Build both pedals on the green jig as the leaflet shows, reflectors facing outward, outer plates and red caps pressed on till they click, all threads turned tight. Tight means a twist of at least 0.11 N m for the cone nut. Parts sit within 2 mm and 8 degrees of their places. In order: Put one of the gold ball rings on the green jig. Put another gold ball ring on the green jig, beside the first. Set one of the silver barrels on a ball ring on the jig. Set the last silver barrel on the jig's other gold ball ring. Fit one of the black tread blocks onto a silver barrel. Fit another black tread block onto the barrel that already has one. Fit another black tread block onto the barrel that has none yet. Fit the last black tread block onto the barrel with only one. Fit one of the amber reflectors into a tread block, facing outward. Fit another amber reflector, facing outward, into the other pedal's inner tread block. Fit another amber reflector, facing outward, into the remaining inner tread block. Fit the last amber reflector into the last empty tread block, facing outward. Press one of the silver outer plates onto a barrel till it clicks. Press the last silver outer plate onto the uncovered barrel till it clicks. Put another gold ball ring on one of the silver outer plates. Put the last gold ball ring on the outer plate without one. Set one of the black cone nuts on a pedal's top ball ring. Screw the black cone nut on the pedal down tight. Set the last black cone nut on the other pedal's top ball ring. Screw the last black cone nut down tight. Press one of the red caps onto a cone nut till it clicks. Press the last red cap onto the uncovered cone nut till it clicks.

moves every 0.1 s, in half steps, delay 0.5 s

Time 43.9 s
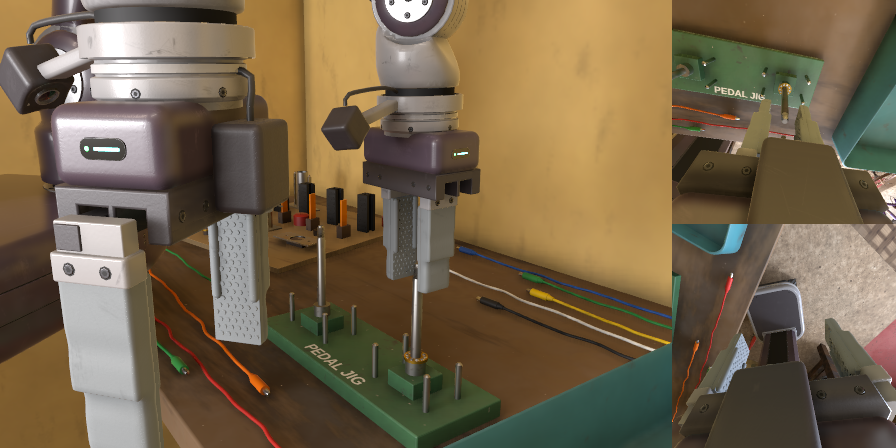C514 R484535314500600500471500404094e437427314 L520542373502600500555499416032e476436390

L490516605
L485516604
L481514604
L475514603
L471514601
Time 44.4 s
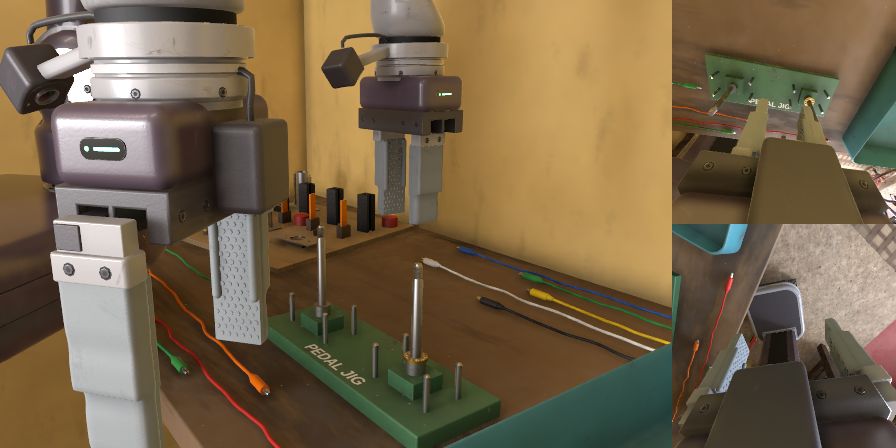C514 R484535314500600500471500404094e437427314 L519535394501600500555499416038e468430400

L468514600
L463512599
L457512598
L451514595501500502500
L447514592
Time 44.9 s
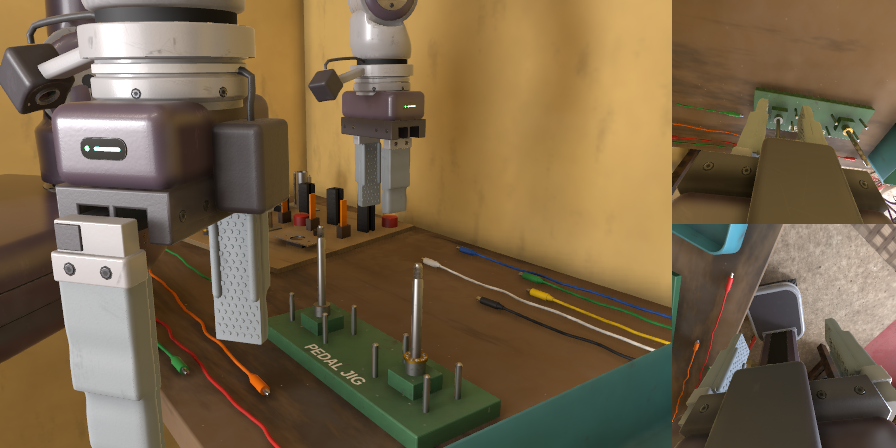C514 R484535314500600500471500404094e437427314 L514539422501600500555499416038e468431410

L443512590
L439512588
L436514585
L432516580
L430516580
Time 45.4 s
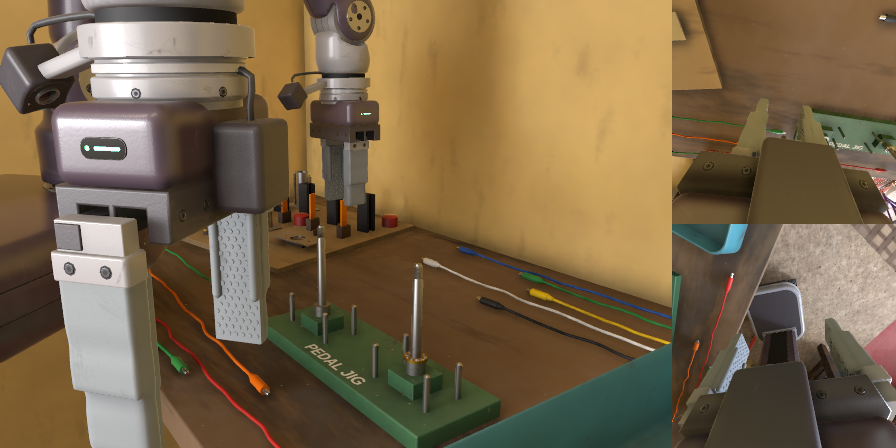C514 R484535314500600500471500404094e437427314 L503543448501600499555499416038e467432422

L426516575503498501500
L425516573
L423516572503500501500
L423518572
L424522571
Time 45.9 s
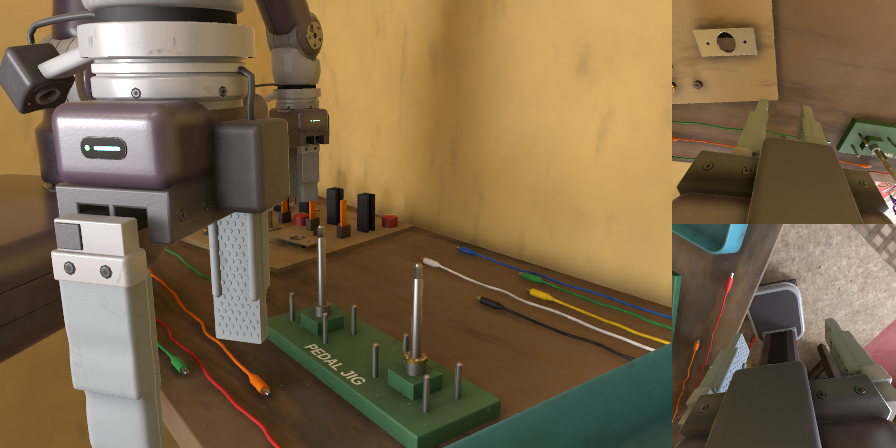C514 R484535314500600500471500404094e437427314 L486547472501600499555499416038e462435435

L425526568
L429534564
L436542557
L460542534
L484534512
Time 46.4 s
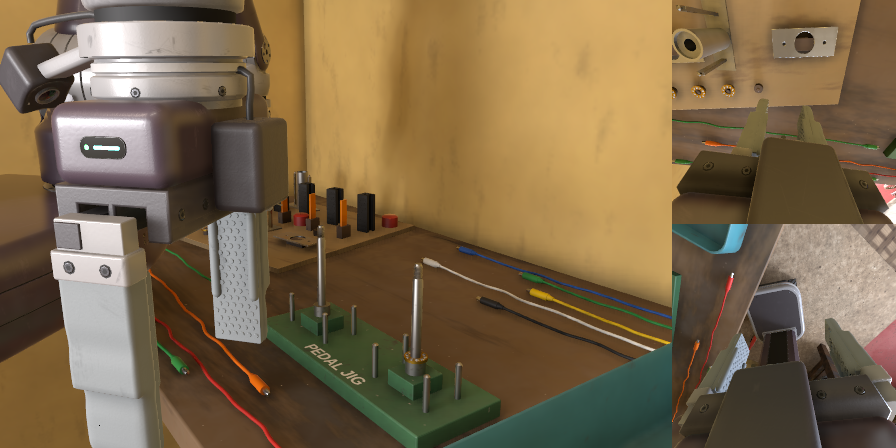C514 R484535314500600500471500404094e437427314 L466552492501600499555499417038e454441448

L497520502
hold
hold
hold
L499498498
